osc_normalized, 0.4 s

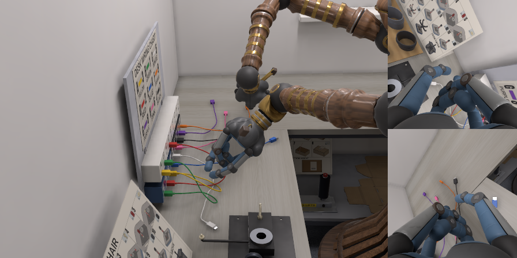R 584 -205 165, -5 -75 -66, 5 66 -75, 0, tips 0 27 137, 22 0 179, 0 -26 93, -23 1 179. L 672 414 243, 67 38 -63, 55 31 77, 0, tips 0 -27 137, 17 0 179, 0 26 93, -17 0 179. Base. Camera 508 1443 962, 17 -85 -49, -98 -17 -6

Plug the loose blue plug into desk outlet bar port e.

[-0.121, 0.271, -0.087, 0.028, -0.012, -0.480, 1.00, 0.000, 0.000, 0.000, 0.000, 0.000, 0.000, 0.000, 0.000, 0.000, 0.000, 0.000, 0.000, 0.000, 0.000, 0.000, 0.000, 0.000, 0.000, 1.00, 0.000, 0.000, 0.000, 0.000, 0.000, 0.000, 0.000, 0.000, 0.000, 0.000, 0.000, 0.000, 0.000, 0.000, 0.000]
